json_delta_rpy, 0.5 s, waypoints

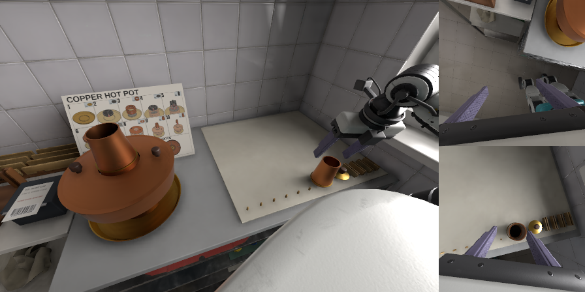R 210 -574 1013, 25 -22 -94, -67 -74 0, 80. L 331 290 1129, 0 0 -100, 0 -100 0, 128. Base. Head -40 40. Camera 135 -54 1368, 59 -49 -64, -64 -77 0

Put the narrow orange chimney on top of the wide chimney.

{"right": {"position": {"x": -11.7, "y": -17.7, "z": -6.6}, "rotation": {"roll": -0.6, "pitch": 0.0, "yaw": 0.4}}, "left": {"position": {"x": 0.3, "y": -0.1, "z": 0.2}}}
